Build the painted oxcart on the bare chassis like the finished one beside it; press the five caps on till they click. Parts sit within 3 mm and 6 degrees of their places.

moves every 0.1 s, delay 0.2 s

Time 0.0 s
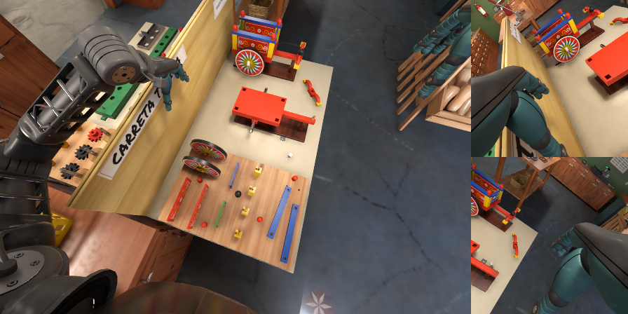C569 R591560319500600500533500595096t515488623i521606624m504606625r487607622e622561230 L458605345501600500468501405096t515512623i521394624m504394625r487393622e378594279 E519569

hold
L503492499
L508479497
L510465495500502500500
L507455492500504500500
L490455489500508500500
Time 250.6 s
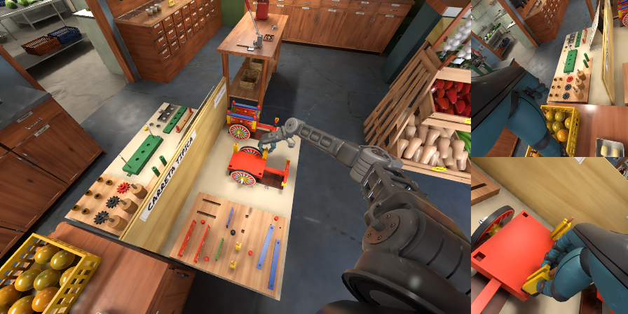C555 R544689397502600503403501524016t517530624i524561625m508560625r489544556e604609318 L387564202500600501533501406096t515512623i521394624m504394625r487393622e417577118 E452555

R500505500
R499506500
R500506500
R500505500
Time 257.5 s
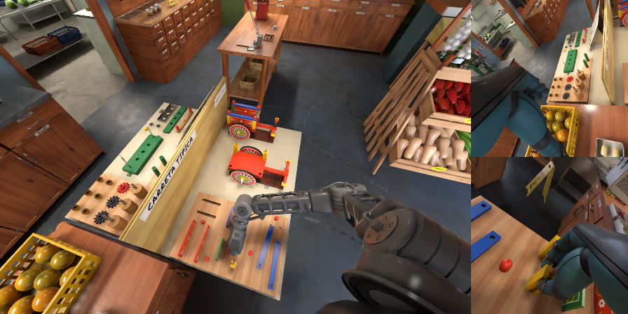C555 R506710284499600500469500405015t515532624i523562625m505562625r490540563e594630304 L387564201500600501533501406096t515512623i521394624m504394625r487393622e418577118 E452555

R495470550500520500500
R494474555499523500500i497485494r500501497
R494475557499525500500
R493475557500526500500
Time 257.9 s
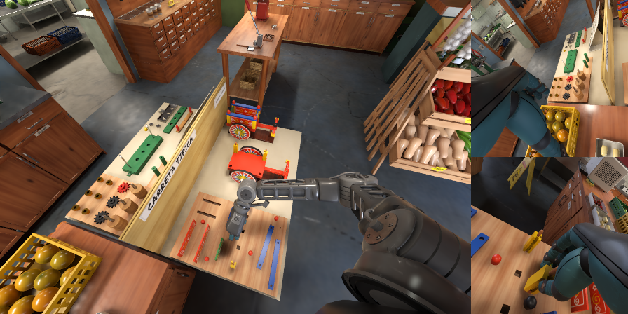C555 R505697298499600500451500413015t515531624i525561625m506562625r490540560e598624308 L387564202500600501533501406096t515512623i521394624m504394625r487393622e417577118 E452555

R494476557501528500500r500501498
R493477557501529500500
R494479558500529500500
R493482559500529500500
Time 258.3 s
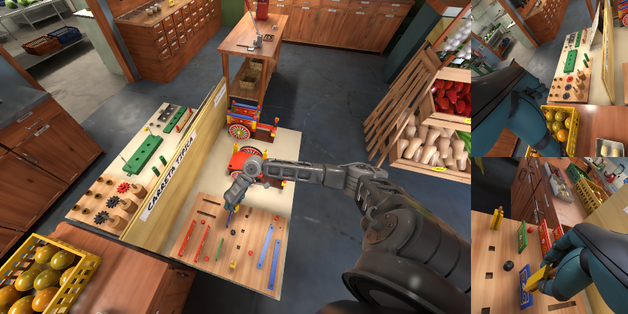C555 R502686323499600500421500438015t515531624i525561625m506562625r490542557e601618312 L387564202500600501533501406096t515512623i521394624m504394625r487393622e418577118 E452555

R494486560501529500500
R493490560501528500500
R493496561501527500500
R493502561501525500500
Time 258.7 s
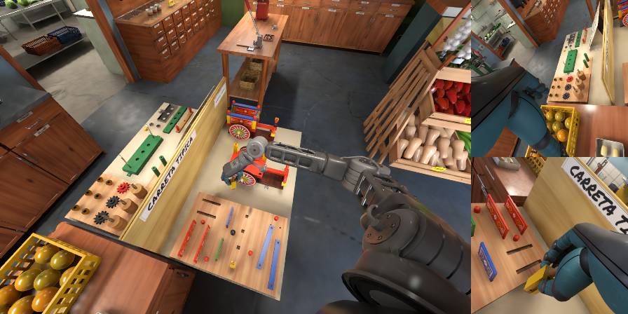C555 R499678349500600500402500478015t515531624i525561625m506562625r490542556e600616315 L387564202500600501533501406096t515512623i521394624m504394625r487393622e418577118 E452555

R493509558500522500500
R493515551500519499500
R495521534501514499500
R497524516502508500500
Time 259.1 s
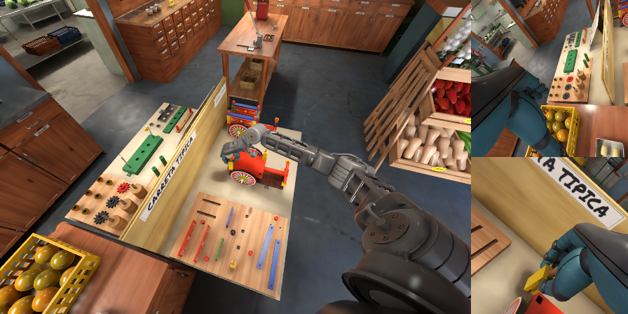C555 R496679378500600500402500519015t515531624i525561625m506562625r490542556e586619318 L387564202500600501533501406096t515512623i521394624m504394625r487393622e418577118 E452555

R499517504501504500500
R500506501
hold
Rt505530488i496484494m499485493r500501500
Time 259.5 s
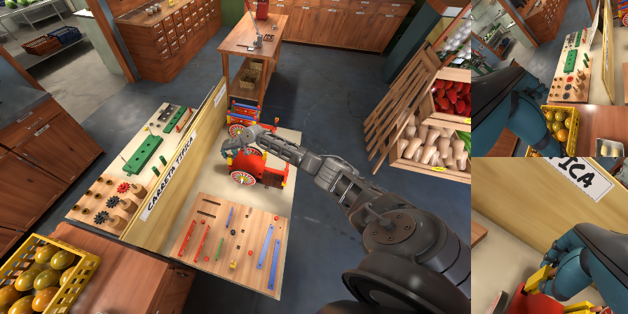C555 R495687384500600501405500530015t515531624i525561625m506562625r490542556e582621318 L387564201500600501533501406096t515512623i521394624m504394625r487393622e418577118 E452555

hold
R500501499501502499500
R501503498501504498500
R501505498
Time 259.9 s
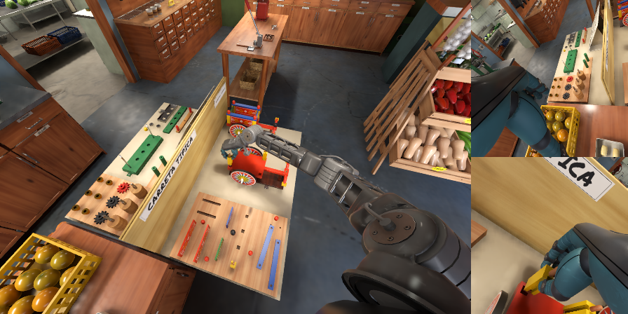C555 R495687385500600501405500530015t516531624i523561625m506561625r490543556e582621318 L387564202500600501533501406096t515512623i521394624m504394625r487393622e418577118 E452555

R500506499
R500506499t503529488
R500506500
R501500500
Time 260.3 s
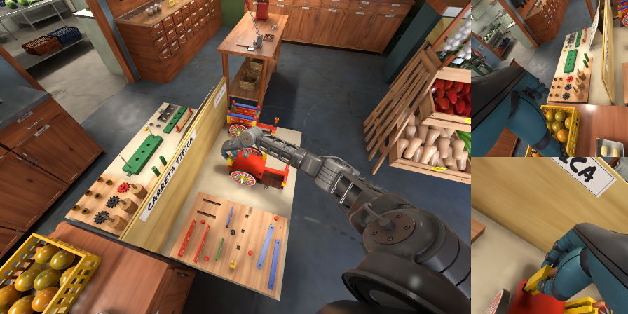C555 R495689384501600502406501534015t516531624i523561625m505561625r490543556e582622317 L387564202500600501533501406096t515512623i521394624m504394625r487393622e418577118 E452555

hold
Rt502529488
hold
hold
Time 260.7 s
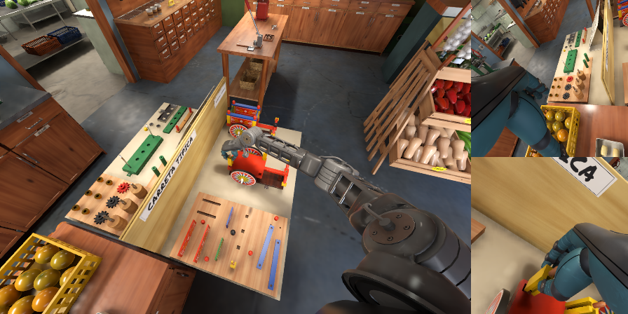C555 R496689384502600502406501534015t516531624i523561625m505561625r490543556e582622317 L387564202500600501533501406096t515512623i521394624m504394625r487393622e417577118 E452555

hold
R500497499
R500495499
R500496500t501529488
R500498500499500500500
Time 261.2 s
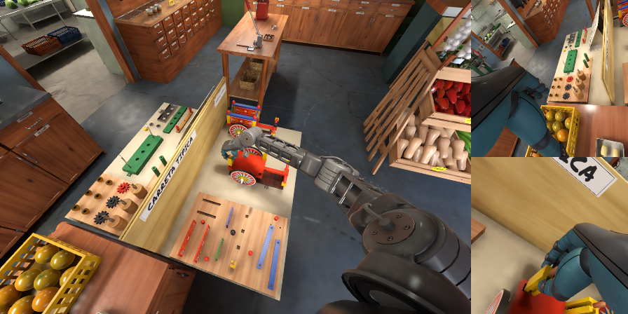C555 R496688384502600502406501534015t516531624i522561625m505561625r490543556e582622317 L387564202500600501533501406096t515512623i521394624m504394625r487393622e418577118 E452555

hold
R500500501
hold
hold
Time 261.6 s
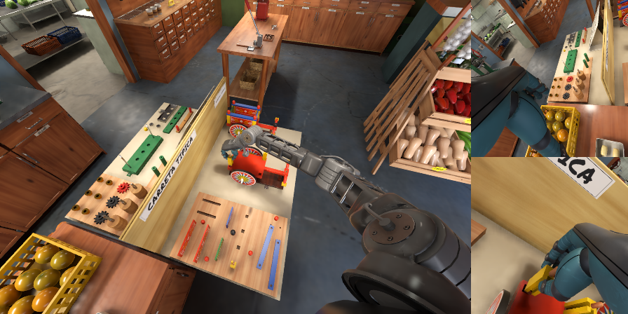C555 R496687384502600501406501534015t515531624i522561625m505561625r490543556e582621318 L387564202500600501533501406096t515512623i521394624m504394625r487393622e418577118 E452555

R499501500499497501500
R499502501497495502500
R500503501498496501500
R500504501
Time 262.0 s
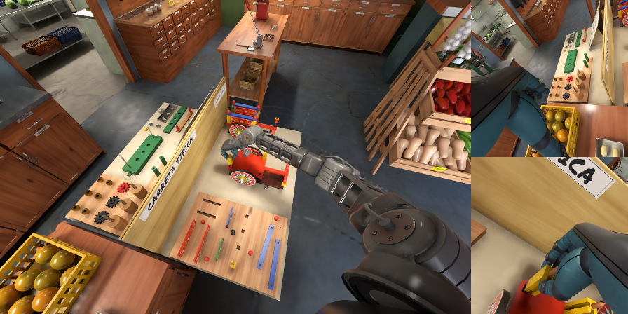C555 R496687384501600500405501532015t515531624i522561625m505561625r490543556e582621318 L387564202500600501533501406096t515512623i521394624m504394625r487393622e418577118 E452555

R500506500
R500506500
R501506500
R500506500
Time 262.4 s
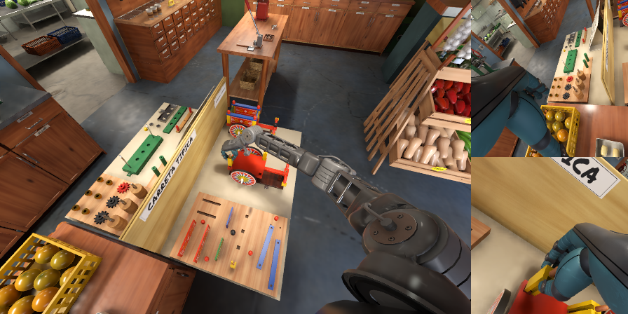C555 R495689384500600499404501529015t515531624i522561625m505561625r490543556e580622318 L387564202500600501533501406096t515512623i521394624m504394625r487393622e418577118 E452555

R500505500t501529488
R500505500
R500506500
R500505500
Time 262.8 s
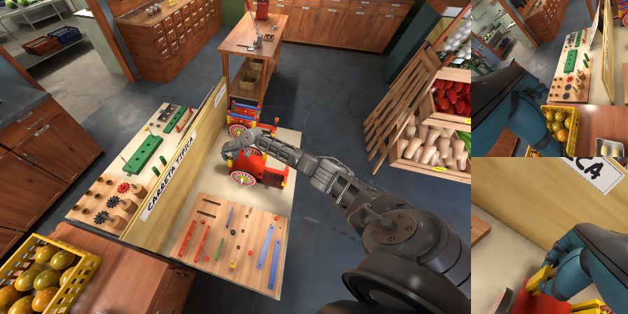C555 R496692384500600499404501529015t515531624i522561625m505561625r490543556e579623317 L387564202500600501533501406096t515512623i521394624m504394625r487393622e418577118 E452555

hold
R500500500
hold
hold
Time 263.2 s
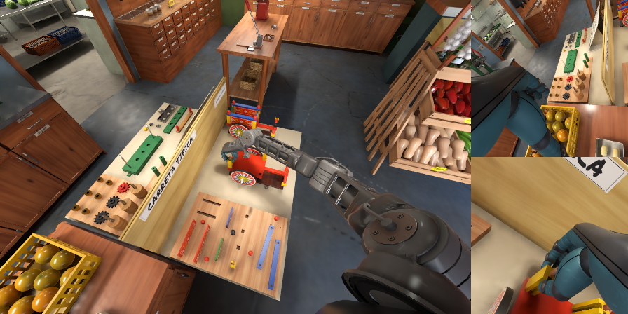C555 R495693384500600499404501529015t515531624i522561625m505561625r490543556e578623317 L387564202500600501533501406096t515512623i521394624m504394625r487393622e418577118 E452555

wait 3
R501500500t500518494i499490496m500491496
Rt500503499i500498499m500498499
Rt500498500i500502500m500502500
Rt500497500i500504500m500504500
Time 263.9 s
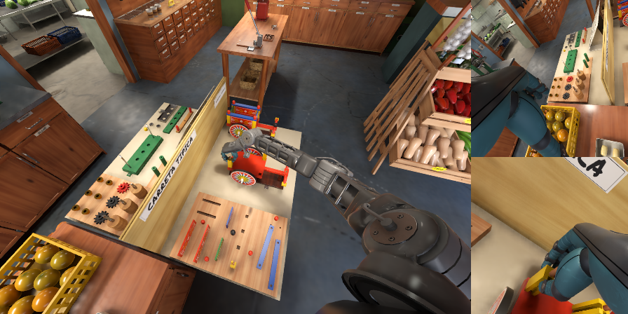C555 R496693384500600499404501529015t515531624i522561625m505561625r490543556e578623317 L387564202500600501533501406096t515512623i521394624m504394625r487393622e418577118 E452555

Rt500493500i500508500m500508500r500499501
Rt500485500i500516500m500516500r500499505
Rt501488500i501513500m500513500r500497507
Rm501507500r500498507
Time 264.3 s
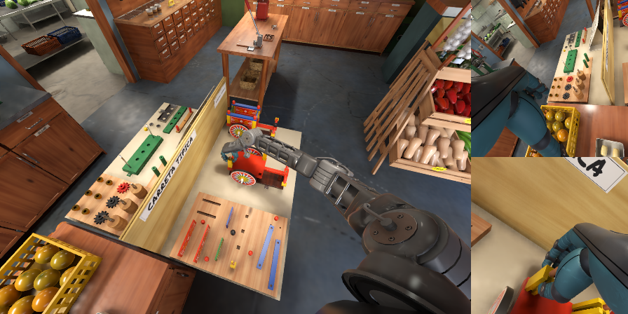C555 R496693384500600499404501529024t514527624i523565625m505566625r490543556e578623317 L387564202500600501533501406096t515512623i521394624m504394625r487393622e418577118 E452555

Rt500499500r500499505
Rr500500503
hold
Rr500500501
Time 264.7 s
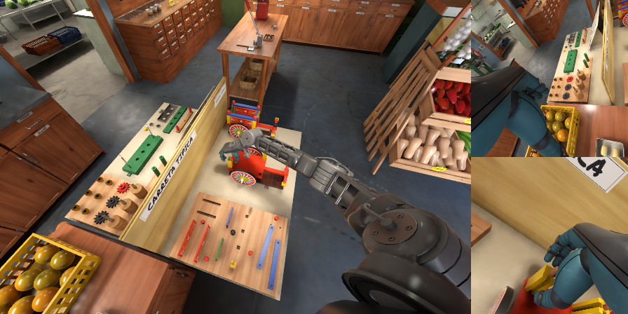C555 R496693384500600499404501529047t515515624i524578625m506578625r490540565e578623317 L387564202500600501533501406096t515512623i521394624m504394625r487393622e418577118 E452555

R500494500
R500481500
R501475492500497500500
R501480472500491500500
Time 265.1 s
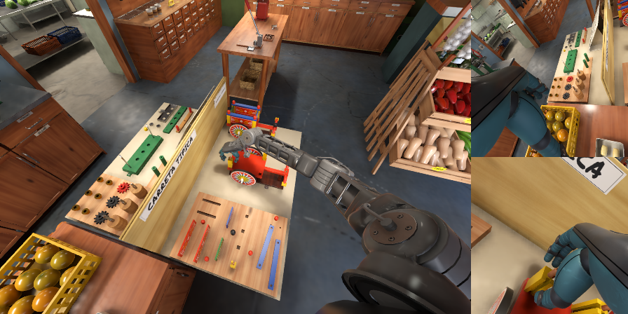C555 R496691384500600499404501529047t515516624i524578625m506577625r490540566e579623317 L387564201500600501533501406096t515512623i521394624m504394625r487393622e418577118 E452555

R502491453500486500500
R503501444499482500500
R503506440499480501500
R502507439500478501500
